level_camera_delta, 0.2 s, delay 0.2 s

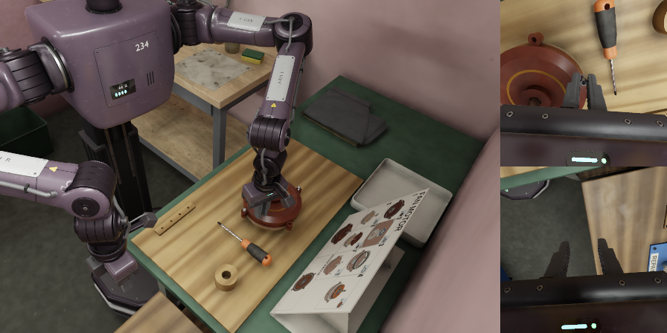R -219 751 367, 0 100 0, 70 0 -71, 39. L 95 803 599, 0 100 0, -88 0 -48, 9. Base. Camera 924, 6 72 69, 100 -8 0

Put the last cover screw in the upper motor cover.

R500500500 L578504500500500499491 B500500500
